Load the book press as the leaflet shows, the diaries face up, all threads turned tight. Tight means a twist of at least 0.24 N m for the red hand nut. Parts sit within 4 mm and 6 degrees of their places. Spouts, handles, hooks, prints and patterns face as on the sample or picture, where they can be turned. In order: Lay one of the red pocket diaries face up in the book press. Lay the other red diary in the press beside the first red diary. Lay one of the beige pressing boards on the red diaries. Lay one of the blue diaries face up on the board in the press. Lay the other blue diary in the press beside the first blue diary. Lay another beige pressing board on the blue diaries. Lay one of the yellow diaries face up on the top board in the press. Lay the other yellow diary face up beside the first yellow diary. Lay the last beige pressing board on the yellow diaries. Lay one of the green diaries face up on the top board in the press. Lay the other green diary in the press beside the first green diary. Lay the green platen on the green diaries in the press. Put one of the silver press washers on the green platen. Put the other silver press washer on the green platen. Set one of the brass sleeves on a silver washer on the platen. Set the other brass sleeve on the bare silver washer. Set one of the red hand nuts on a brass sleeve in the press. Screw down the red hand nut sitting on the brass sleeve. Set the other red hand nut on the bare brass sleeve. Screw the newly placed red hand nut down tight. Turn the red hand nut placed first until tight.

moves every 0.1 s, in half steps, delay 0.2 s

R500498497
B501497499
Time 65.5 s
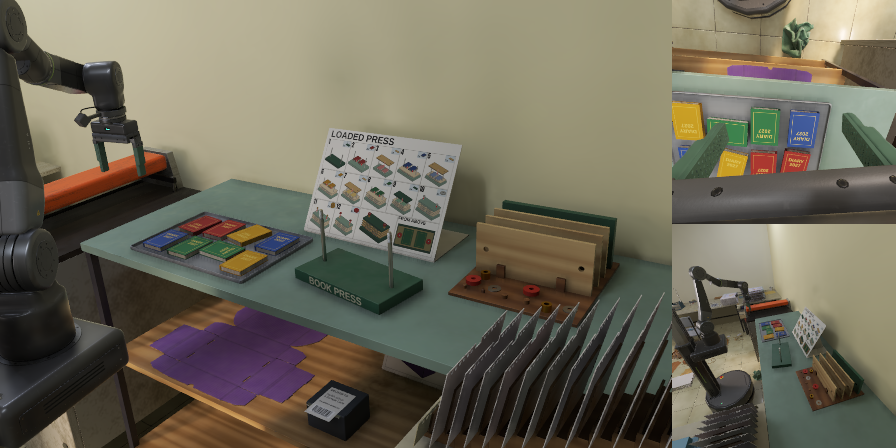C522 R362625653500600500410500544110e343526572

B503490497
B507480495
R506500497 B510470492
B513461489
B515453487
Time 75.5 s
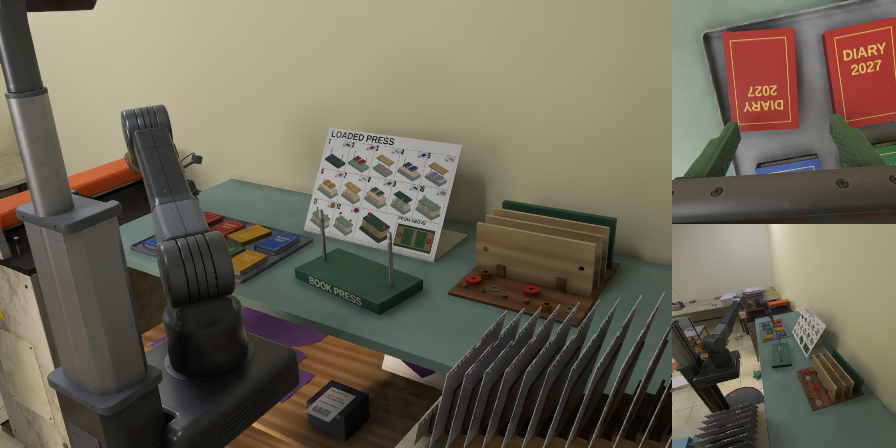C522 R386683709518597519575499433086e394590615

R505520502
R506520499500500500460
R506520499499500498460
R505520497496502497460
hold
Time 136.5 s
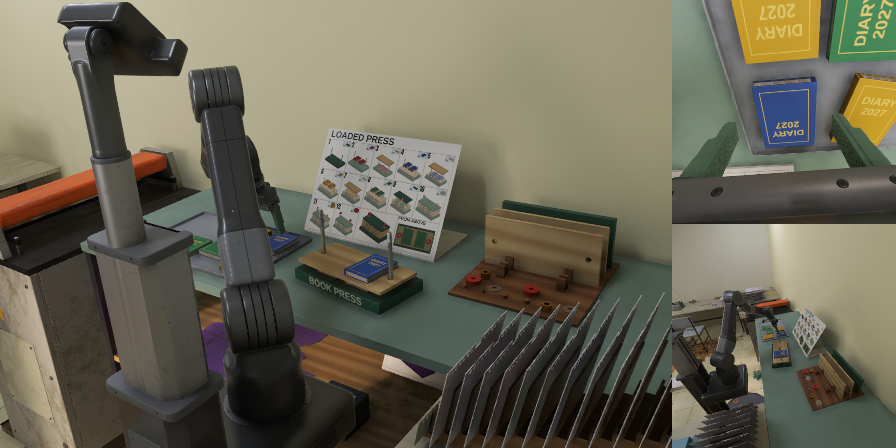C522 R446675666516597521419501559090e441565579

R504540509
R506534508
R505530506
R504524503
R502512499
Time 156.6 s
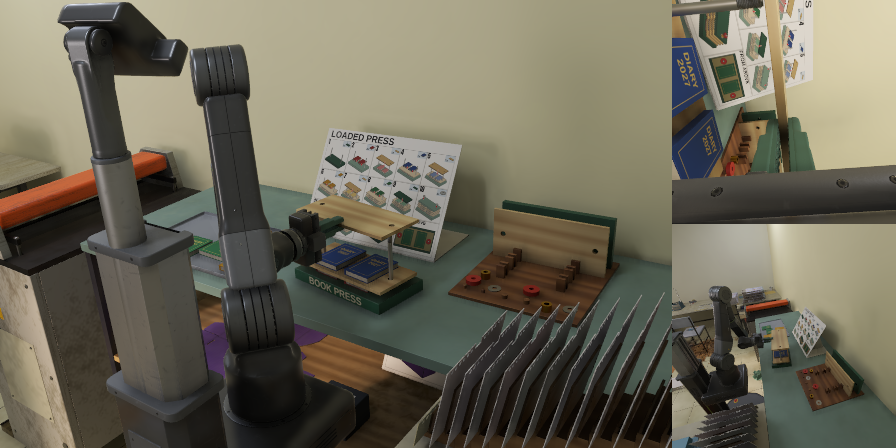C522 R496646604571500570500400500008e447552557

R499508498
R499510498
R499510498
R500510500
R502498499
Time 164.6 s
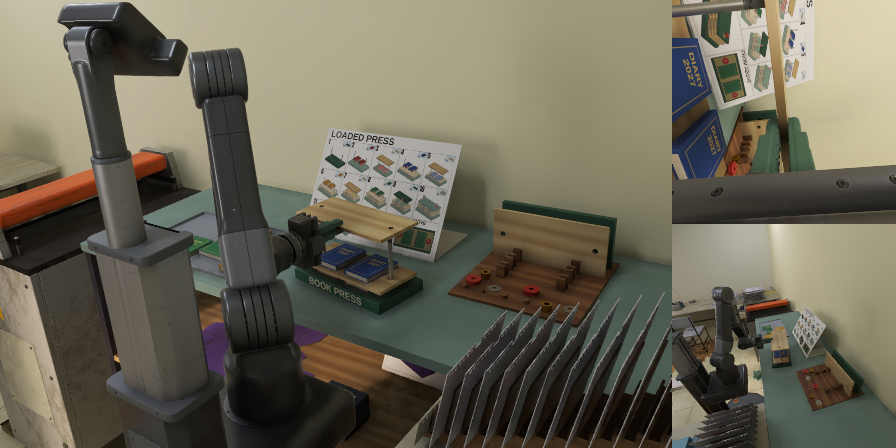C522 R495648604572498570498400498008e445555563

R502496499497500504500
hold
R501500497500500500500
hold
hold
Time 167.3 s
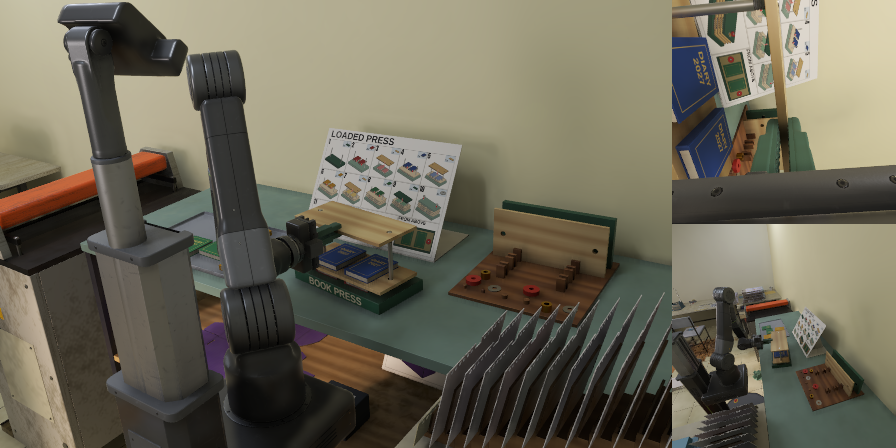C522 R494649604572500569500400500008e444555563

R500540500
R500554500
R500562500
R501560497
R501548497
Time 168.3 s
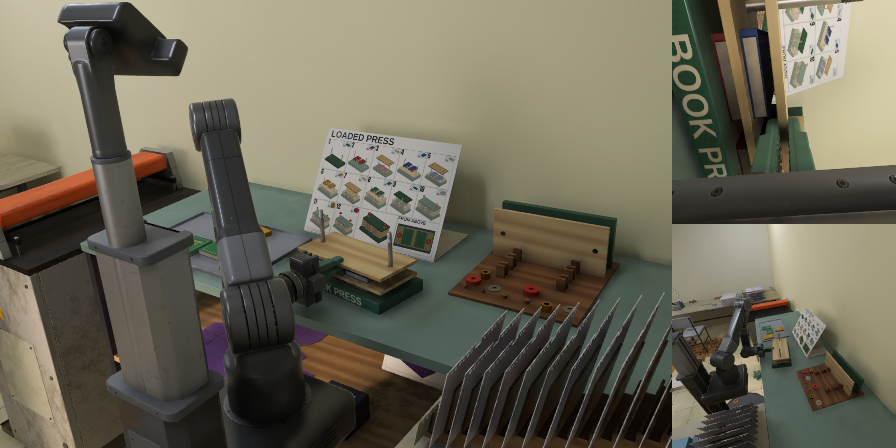C522 R494672604572500569500400501008e433587599

hold
hold
hold
hold
hold
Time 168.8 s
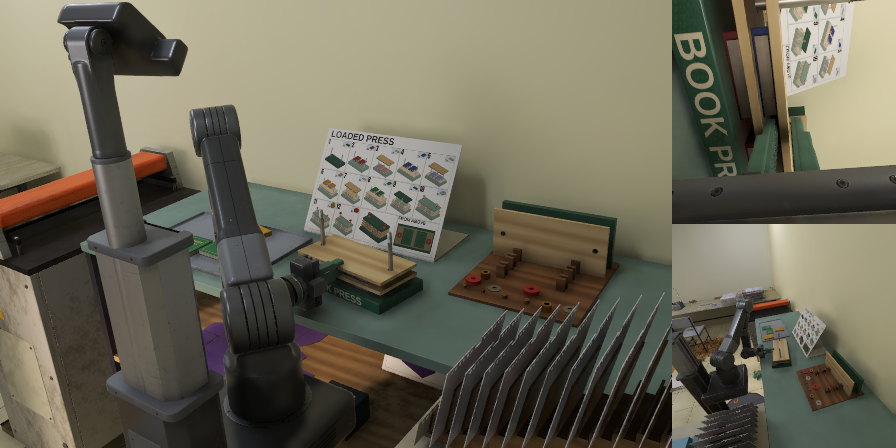C522 R494673603572500569500400500013e433588600

hold
R493498490497500504500
R483498482494500507500
R469498477487498510500
R461500478482494513500
R458500495484486518500
R458502515487480524540
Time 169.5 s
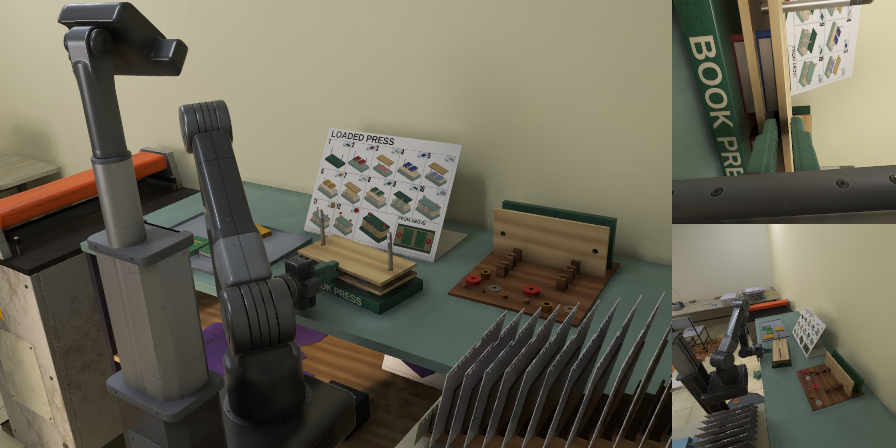C522 R490673601571507570504400506013e428583594

R459502526488478526540
R461502529489478527540
R459500530489478527540
R459500530488476526540
R459502530486474522540
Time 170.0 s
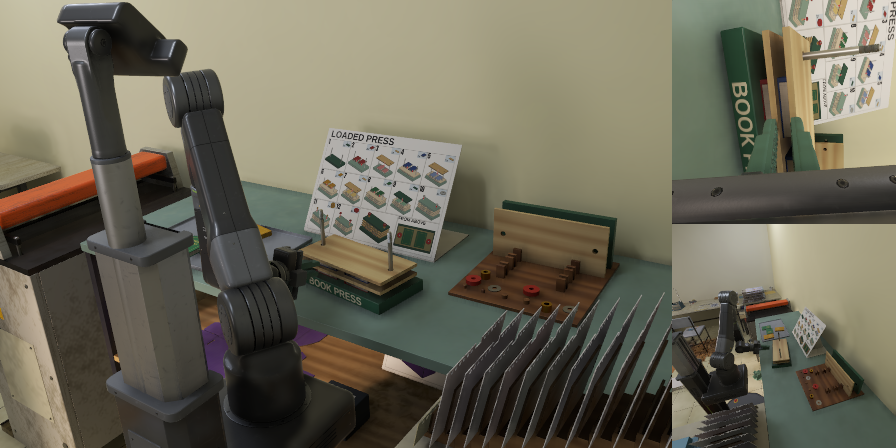C522 R477673605552533579525406523024e434560568

R458502528484472518537
R458500528483470515500
R458500528482470513500
R459500526480470509500
R460500523480468505500
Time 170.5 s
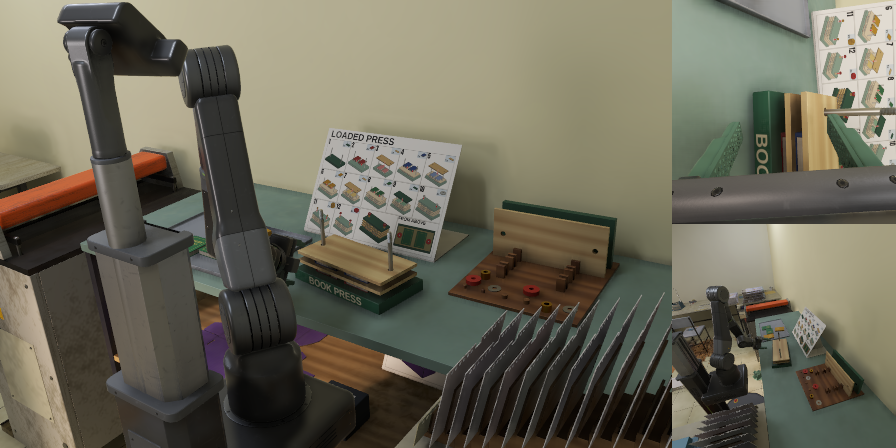C522 R465674614523552582532416544090e446550550

R464500521481468502500
R464500521480468500500
R465500521479468499500
R467500520480468496500
R468500517482470495500
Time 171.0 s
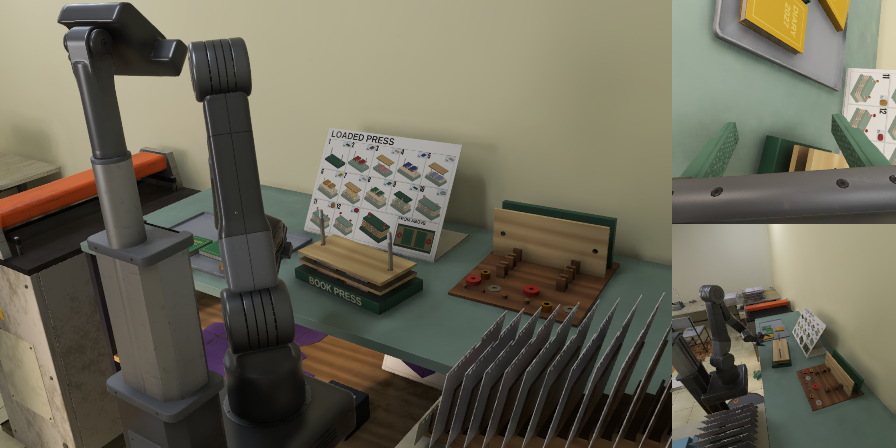C522 R455674621498567574518427566090e451547543

R470500516481470493500
R470500516481470491500
R470498516482470491500
R472498515483470488500
R474498515483470488500
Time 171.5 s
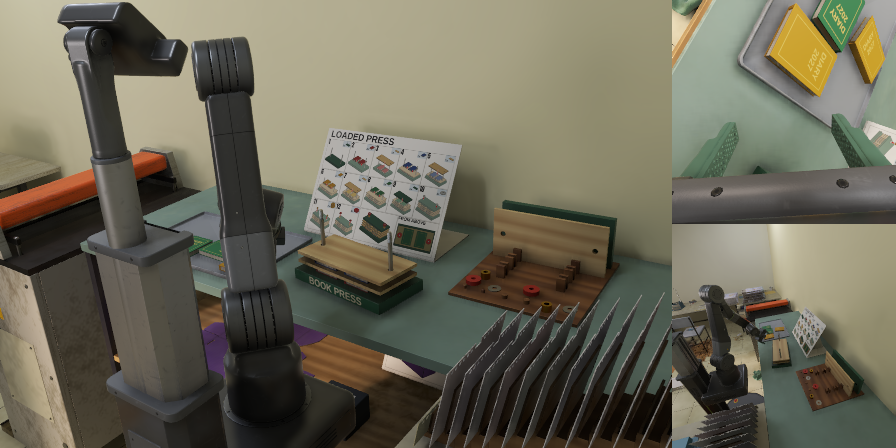C522 R447674625485579559494439579090e451547543

R476500514483470488500
R476500514482470486500
R476498514482472486500
R476498514482472486500
R478500515483472483500
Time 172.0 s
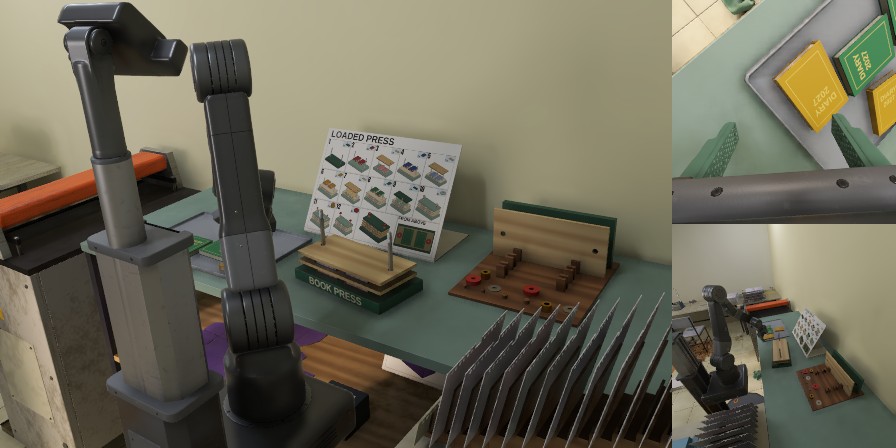C522 R440674630481590540464456582090e449549548

R478500515483472483500
R476498516483474483500
R476498516484474481500
R476498516484474481500
R477500517483474482500
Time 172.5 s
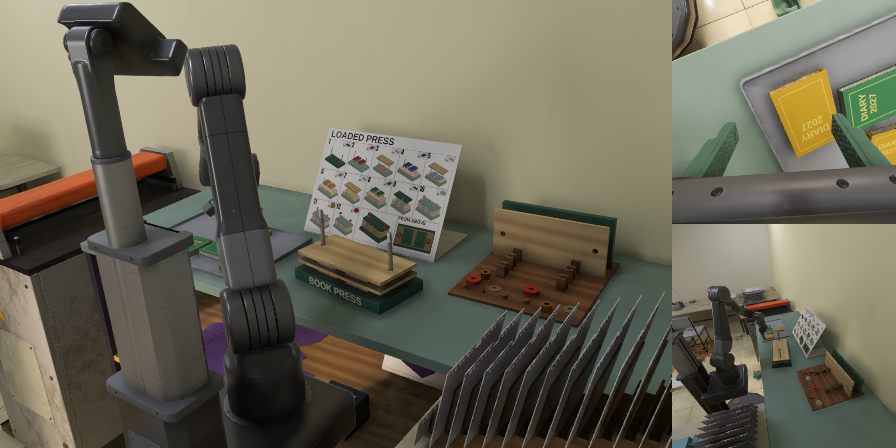C522 R432674635489598518435479573090e443553558

R479512516482478486500
R480524514485482492500
R487530506489488496500
R494530501
R500518500
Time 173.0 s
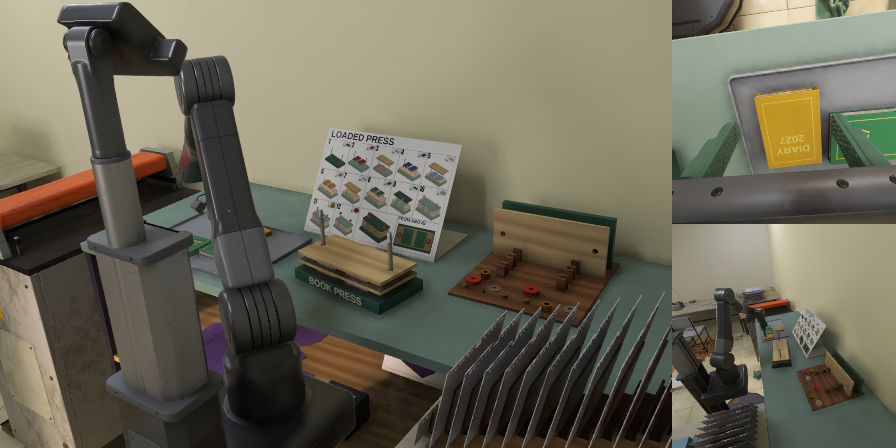C522 R426678639500600501420499560090e436560569

R501504497500500500500
R501498497
hold
R502500499
R500512500
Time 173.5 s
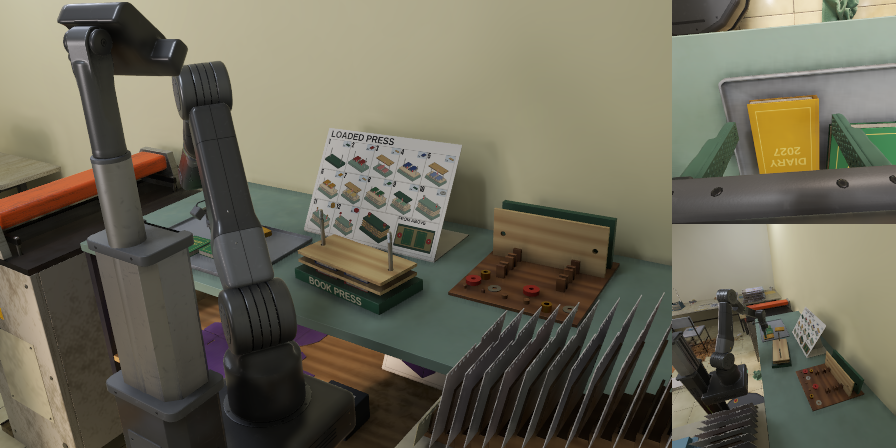C522 R426681639500600500419500559090e436561570

R497526499
R497532499
R502530499
R502518499
hold
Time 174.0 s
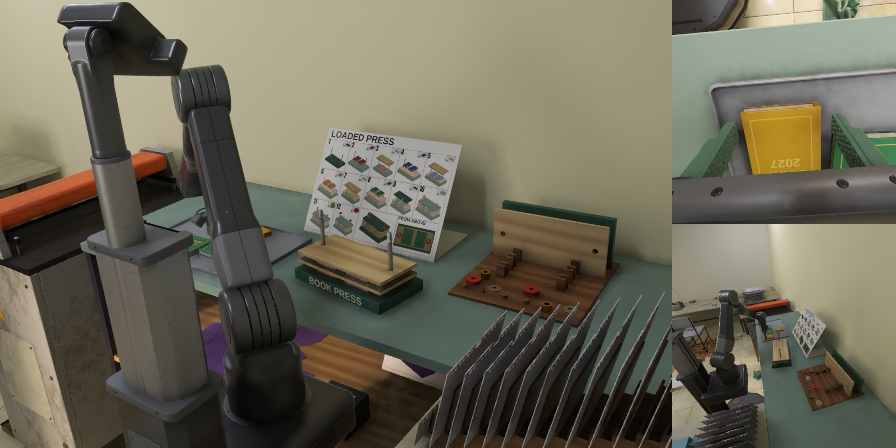C522 R425687639500600500419500559090e434563573

hold
R501498497500500500460
R501498497500500500460
R501498497500500500460
hold
R500498500500500500460
R500498500500500500490
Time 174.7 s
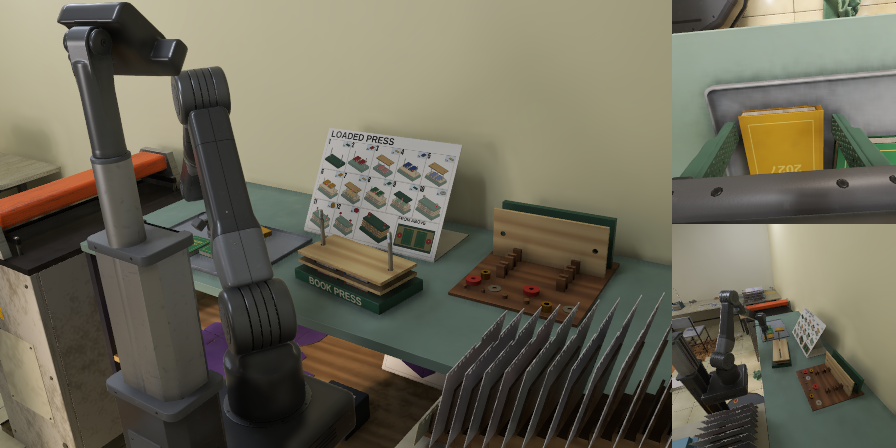C522 R425688639500600500419500559083e434564575

R501498497500500500490
R501498497500500500490
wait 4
R502486499
R503468496
R508444489
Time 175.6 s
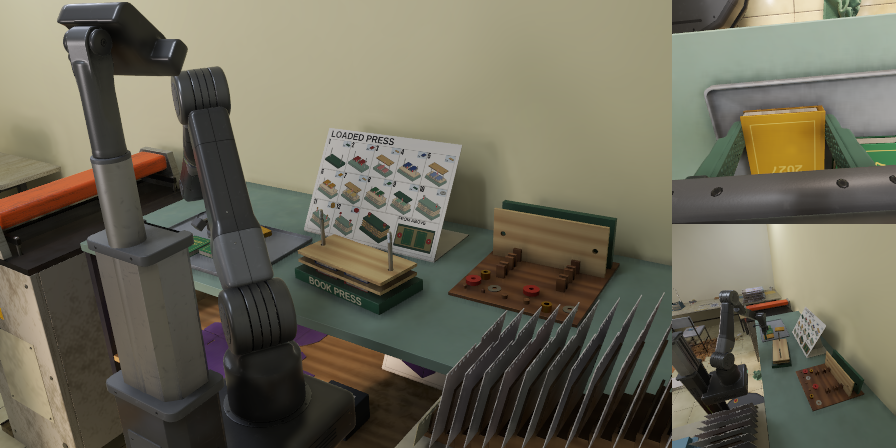C522 R425688640500600500419501559073e434564574

R517426481500502500500
R536424463500504500500
R553432444500504500500
R564438434500504500500
R571440434500504500500
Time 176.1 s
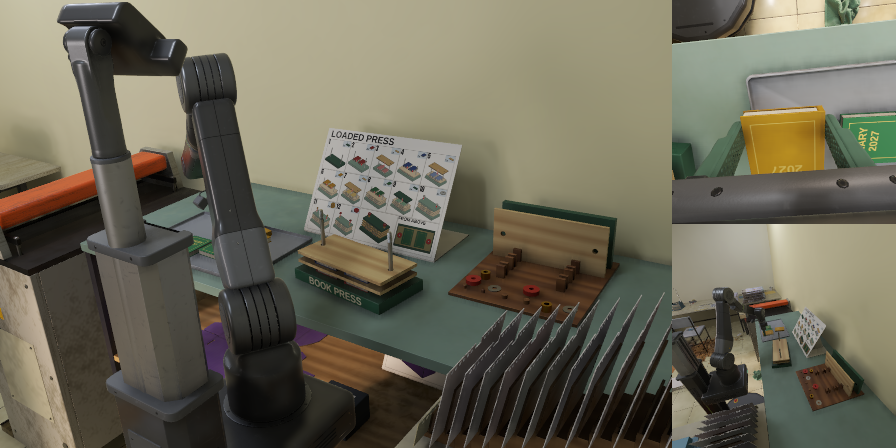C522 R433670632500600500420500561073e442554559

R574442437499504498500
R575444438499506498500
R578448441499506498500
R583452441499506498500
R587458446500506500500
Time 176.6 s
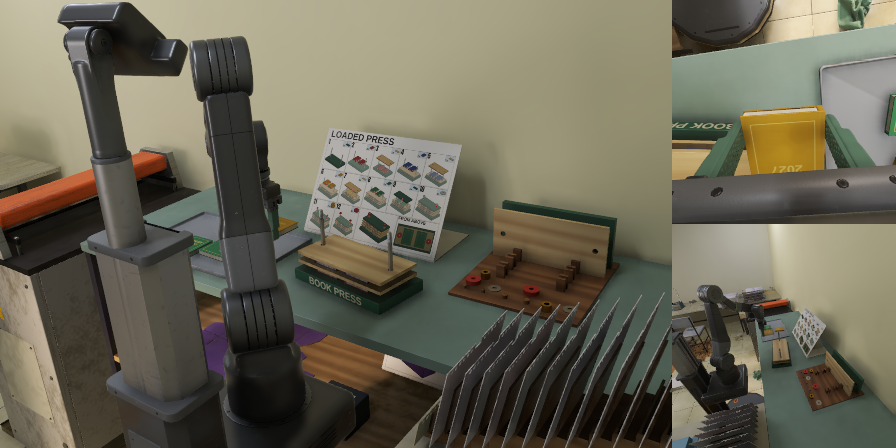C522 R453654615500600500423500564073e453546537

R591462449500504500500
R597468452499504498500
R602476459499506498500
R606484468499506498500
R607492474499506498500
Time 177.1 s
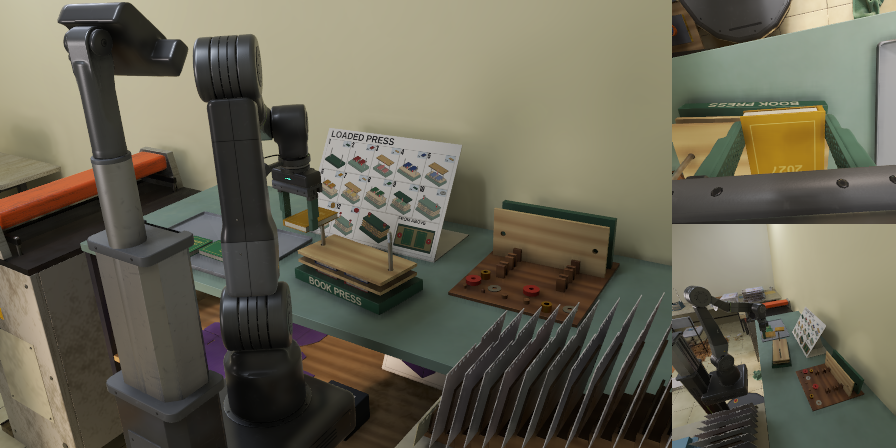C522 R476646602500600500426500568073e457544523

R601502484
R589510491499504498500
R567512497
R544508499499502498500
R521504501
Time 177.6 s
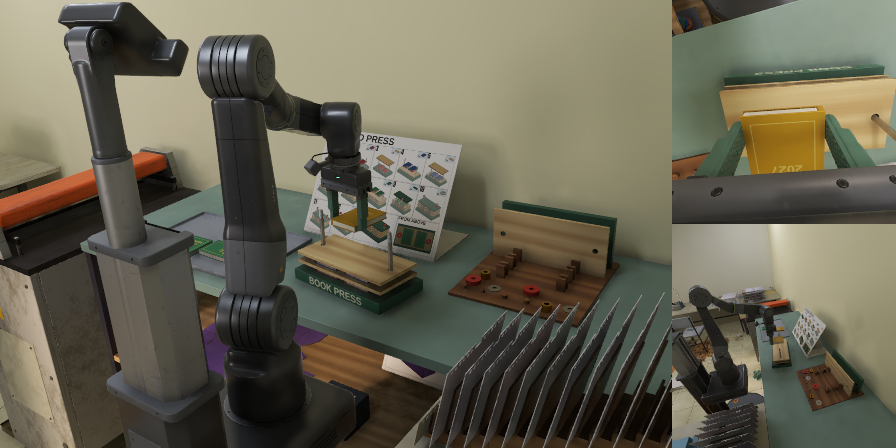C522 R503646597500600500429500571073e461544526

hold
R500500500
hold
hold
R502490499e499490498
R499474498e499476498
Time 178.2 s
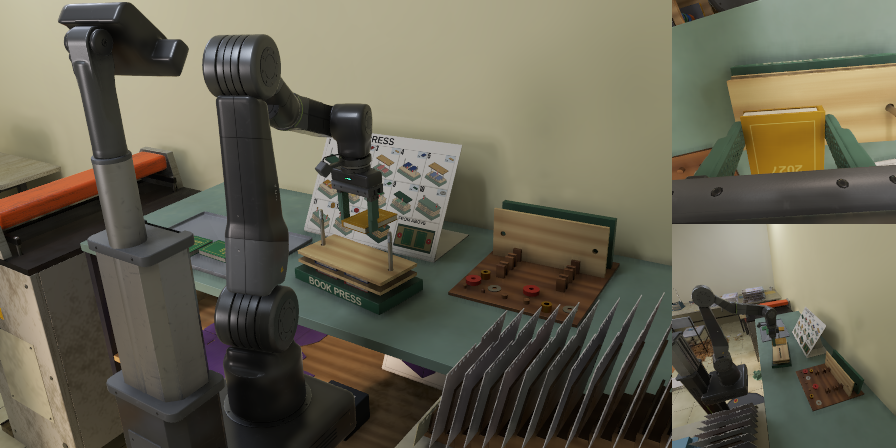C522 R506646597500600499430501571073e462544528

R499460498e498464496
R500450500e497460495
R500452500e498460496
R500460500e499460498
R499462498e499460498
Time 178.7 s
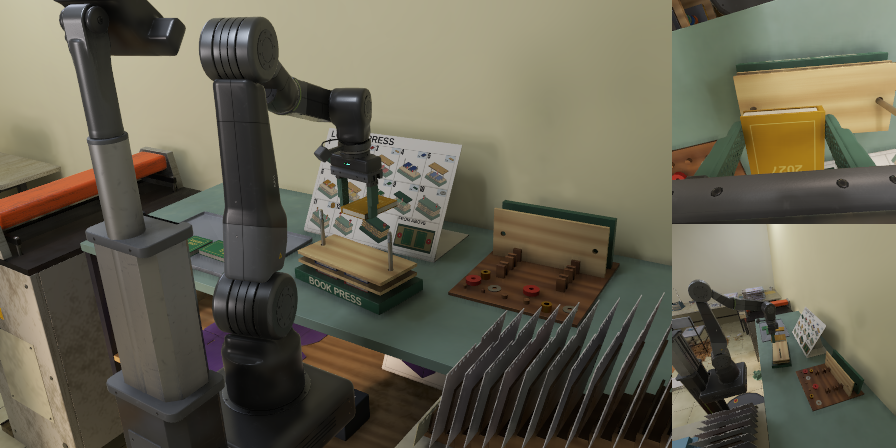C522 R506636597500600499430501571073e462536527

R499460498e499460498
R500460500e499460498
R500466500e501462502
R500478500e503464505
hold
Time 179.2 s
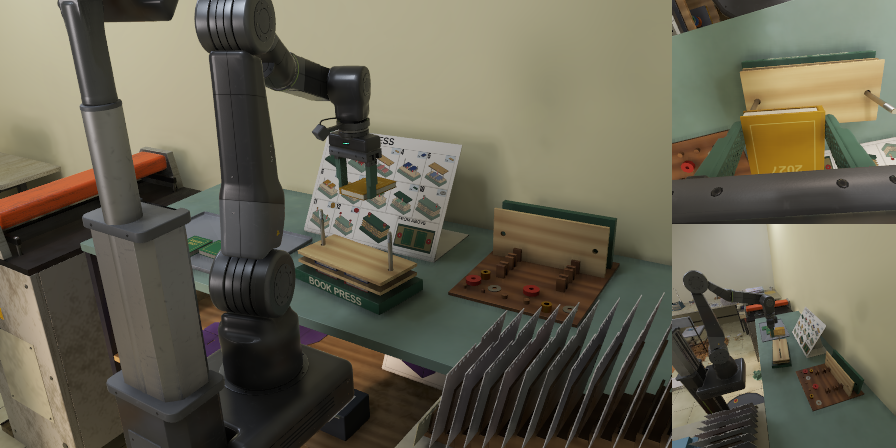C522 R506625597500600499430501571073e462525527

hold
hold
hold
R501498497
R501504497
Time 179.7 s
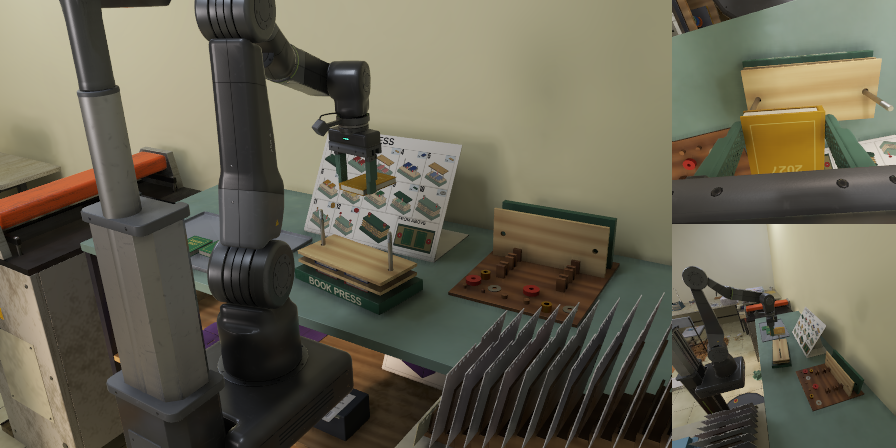C522 R506625597500600500430501571073e462522528

R499514498
R499532498
R500554500502500499500
R500572500
R499588498
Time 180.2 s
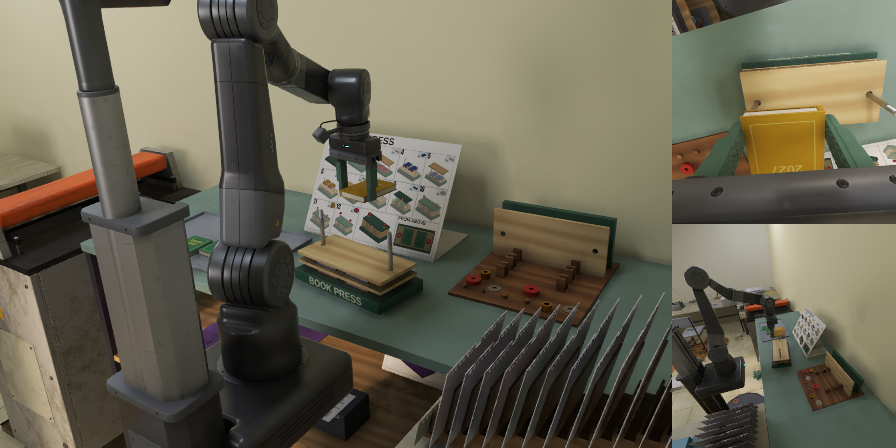C522 R506630597500600500430501571073e463523530

R497596499
R498596501
R499588498
R499574498
R499556498
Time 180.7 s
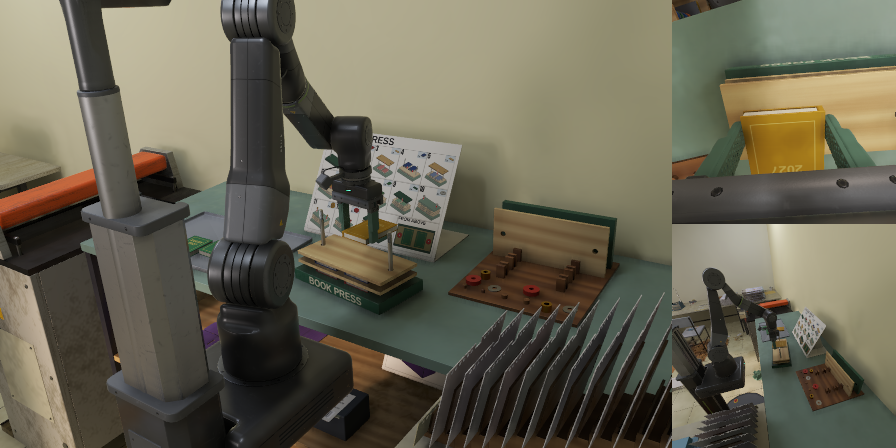C522 R506658597501600500430501571073e470528550

R499540498
R499530498
R499524498
R499518498500500500510
hold
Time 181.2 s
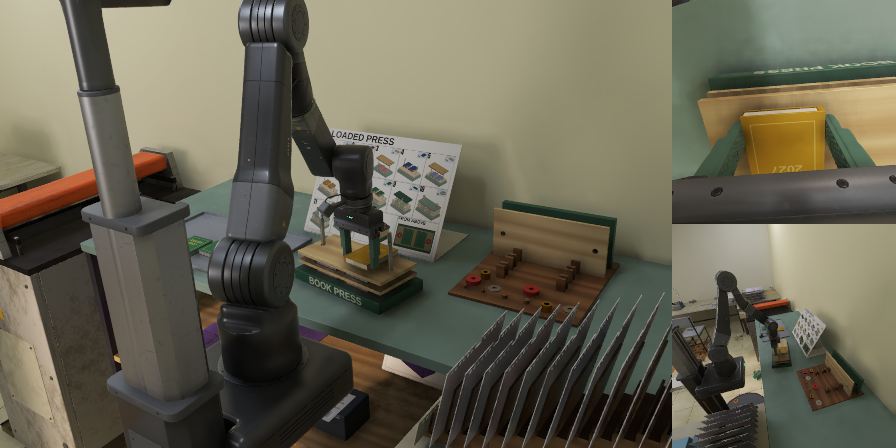C522 R505669597501600500430500571073e473532558

hold
hold
hold
hold
hold
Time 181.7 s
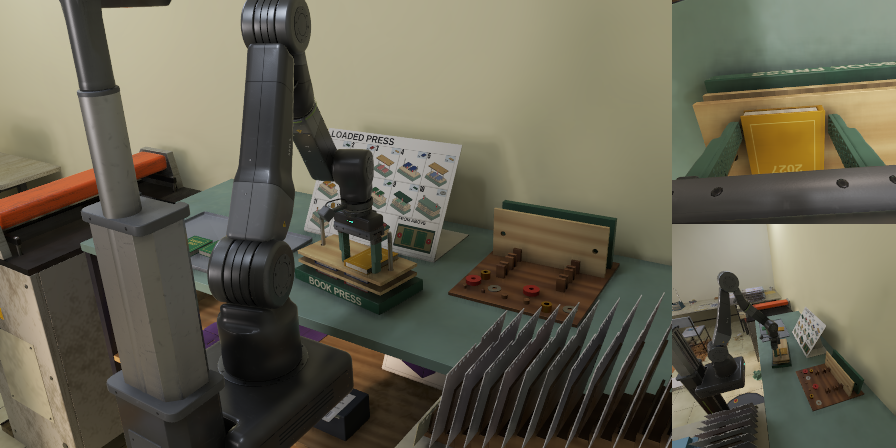C522 R505671597501600500430500571083e474533561

hold
R498486496
R496470495
R493448494
R486432498
R461436516499500503500
R439454540497500504507
R426484559495500504500
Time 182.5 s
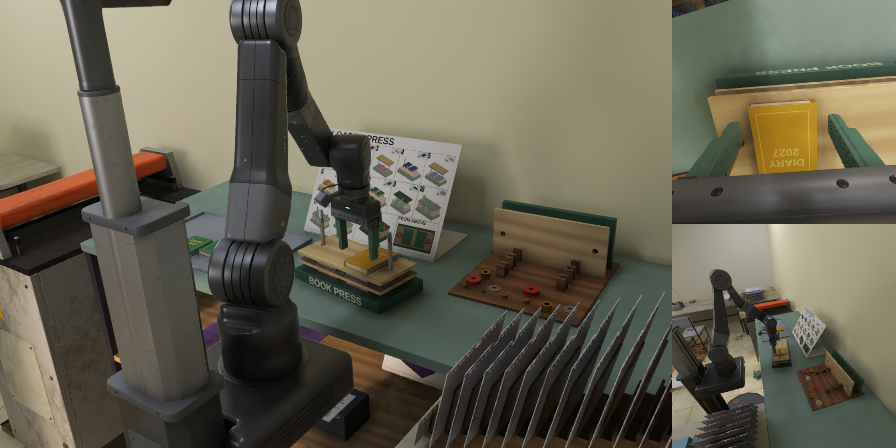C522 R503658597501600500430500571083e468527549

R422508570495502504500
R424518573496502506500
R425518575496502506500
R425520575496502506500
R427520576496502506500
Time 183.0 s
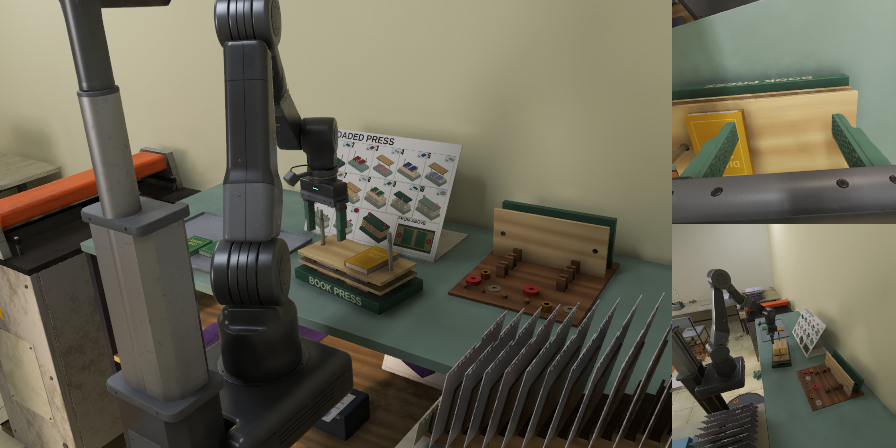C522 R482657615497600496431501572090e461531560

R429518575496502506500
R430518577496502506500
R434518580496500506500
R437518583498500505500
R440518584498502505500
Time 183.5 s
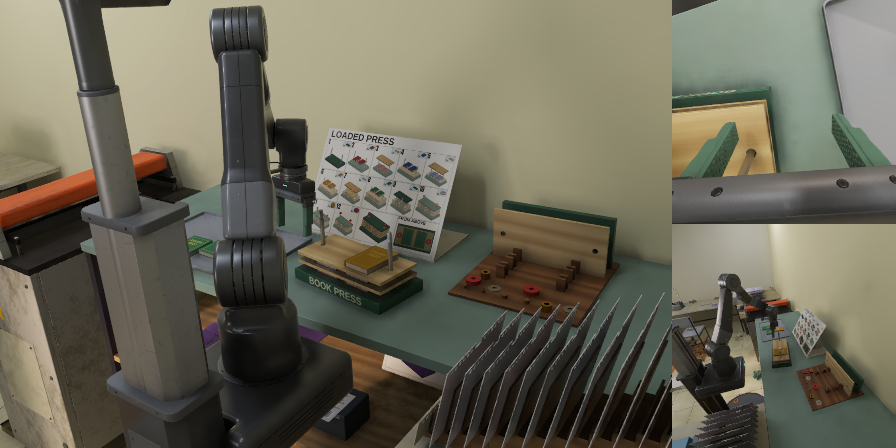C522 R464662634492599492432501573090e455538574

R442518584496502506500
R445516585496502506500
R449516588496502506500
R453516593498502505500
R460516594498502505500
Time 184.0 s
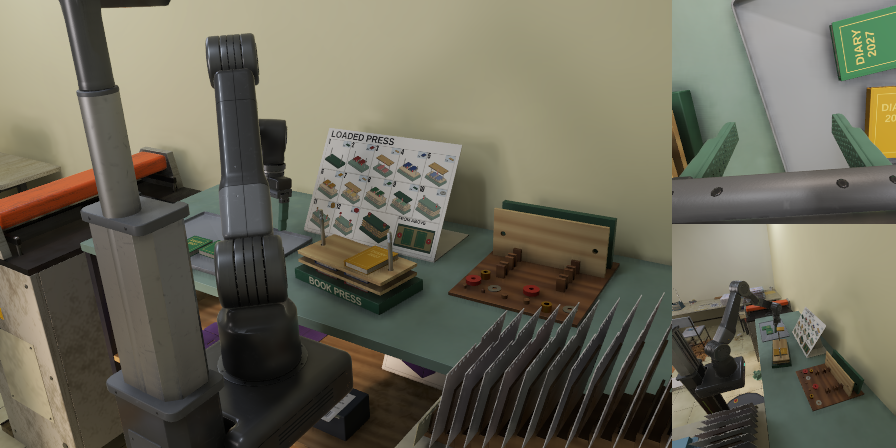C522 R447667658487598488433501574090e448553592

R468516597496502506500
R472516595496502506500
R478526581
R482534561500500504500
R488534532
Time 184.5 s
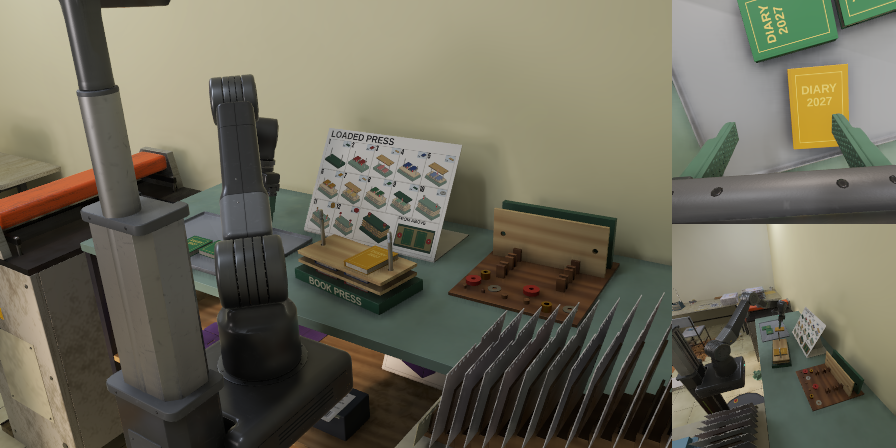C522 R436673687482597483434501575090e443582612

R493530510
R496516497
R498504496
hold
hold
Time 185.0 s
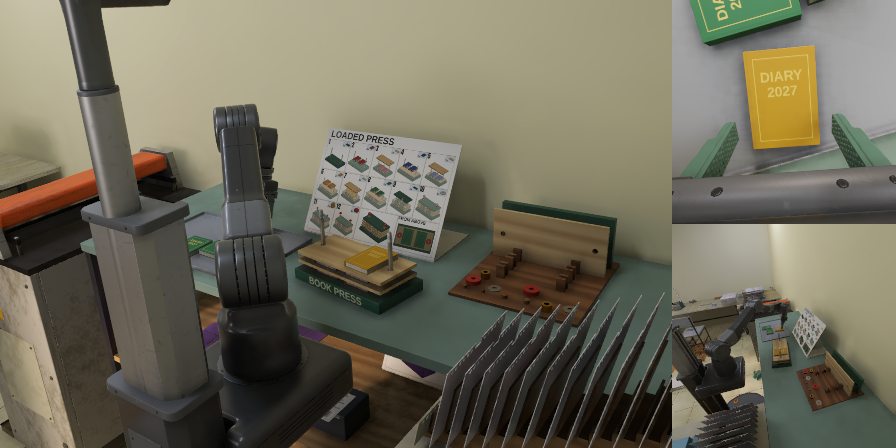C522 R434681694481597483434500575090e442591616

hold
hold
R501496497
R500494496
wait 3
R497512495
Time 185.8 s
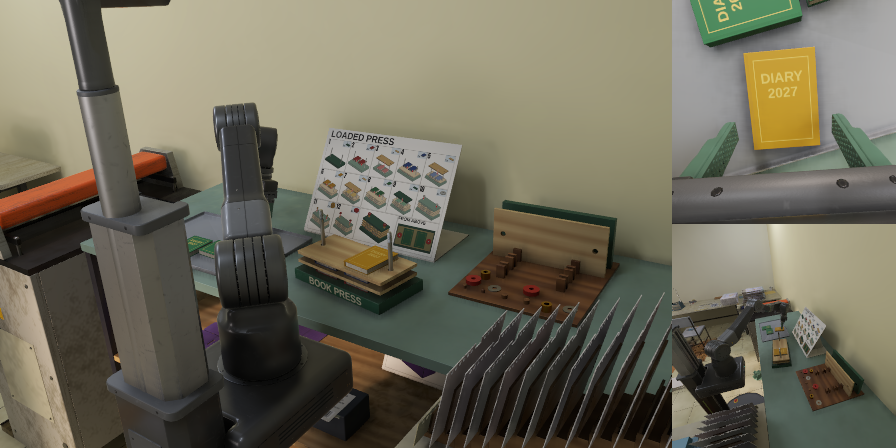C522 R433680694481597483434500575090e442591616

R494526492
R494534492
R494530492
R497518493
hold
hold
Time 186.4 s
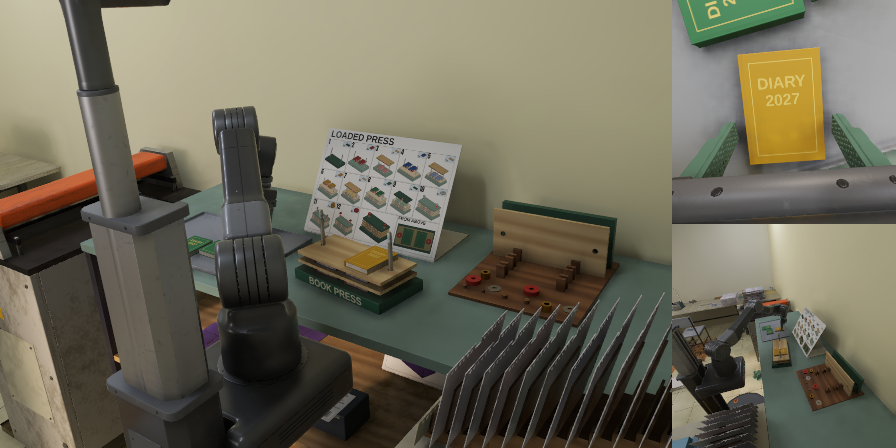C522 R432687692481597483434500575090e441593617

R501496497500500500460
R501498497500500500460
R501498497500500500460
R501498497500500500460
R501498497500500500490
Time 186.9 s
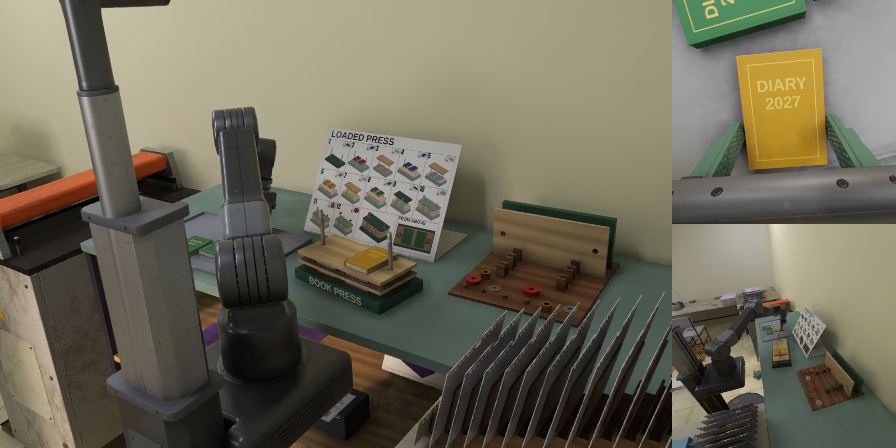C522 R432688692481597483434500575073e441593617

R499498498500500500490
R499498498500500500490
hold
R501498497
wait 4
R501484497
R500468496
R505446491502494499500
R508434483502486499500
R512438474502476499500
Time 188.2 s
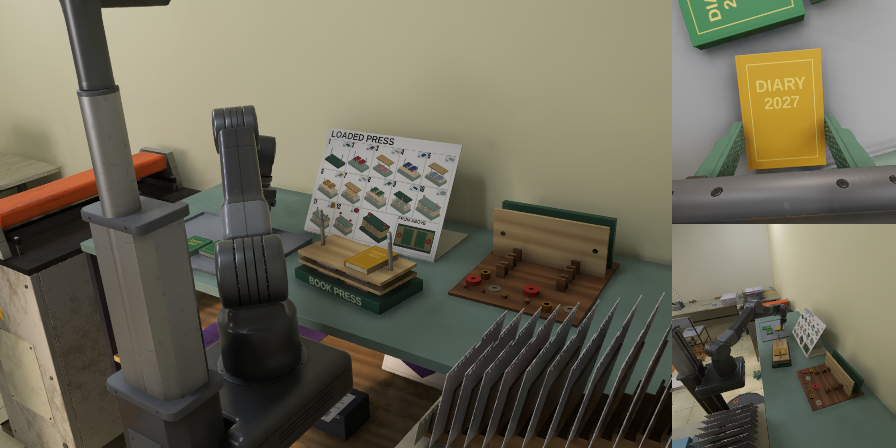C522 R432685692481597483434500575073e441592616

R519452465502468499500
R521460464502464499500
R521464464502462499500
R521470464502462499500
R522470461500464500500
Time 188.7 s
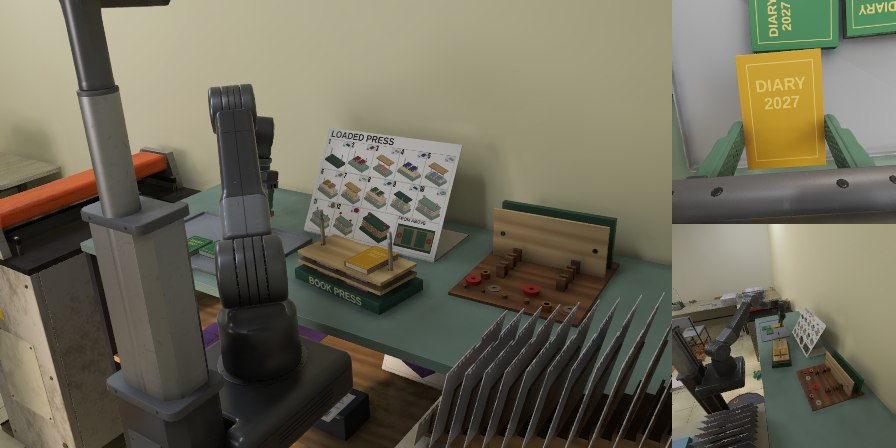C522 R436670684486597481416499554073e442576609

R522470463500464500500
R521470464502464499500
R521470464502464499500
R522470463502464499500
R522472463502464499500
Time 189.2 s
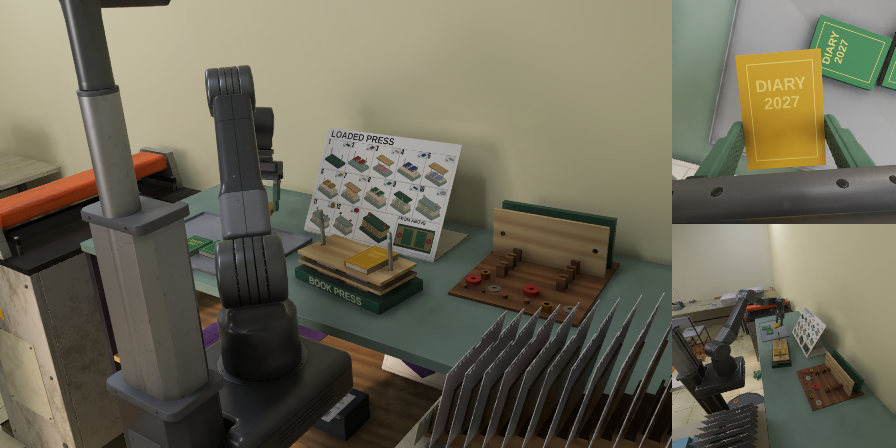C522 R442662675494598479402499521073e443565602

R521472466502464499500
R521472466500464500500
R523474465500464500500
R523474465502462499500
R521474466502462499500
